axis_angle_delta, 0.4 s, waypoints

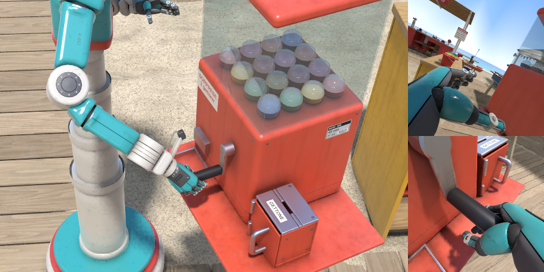R 245 -384 909, 43 58 -69, 58 -77 -29, 12, tips 11 23 81, 14 52 83, 3 37 80, -8 45 82, -19 43 73. L 201 92 1007, 40 -91 -2, -89 -39 -23, 63, tips 10 8 81, 14 -69 82, 3 -70 83, -8 -70 80, -19 -69 68. Camera 104 -1367 2040, 11 70 -71, 99 -11 4

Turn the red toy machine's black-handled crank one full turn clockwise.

right position: -6.2 -2.2 -0.1; rotation: -0.45 0.09 -0.89 0.3; gripper: 6.3; thumb: -0.1 -3.1 0.1; index: 0.0 1.7 -0.1; middle: 0.0 3.2 0.2; ring: 0.0 2.4 -0.2; little: 0.1 2.5 -0.6
left position: 0.0 0.0 0.0; rotation: 0.90 0.42 -0.10 0.1
